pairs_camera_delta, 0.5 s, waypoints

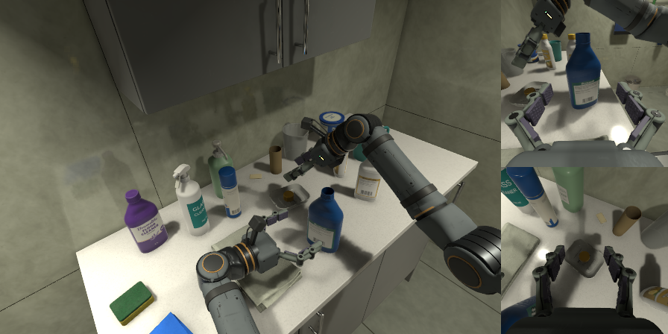R 126 3 803, -56 40 73, 48 -56 67, 70. L 122 141 655, 85 -30 44, 53 47 -70, 106. Camera 631, -8 -79 -60

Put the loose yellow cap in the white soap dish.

R: position x=+1 y=-35 z=-30 rotation rx=+0.0 ry=-0.1 rz=-0.1 | L: position x=+0 y=+0 z=+0 rotation rx=+0.1 ry=-0.1 rz=+0.1
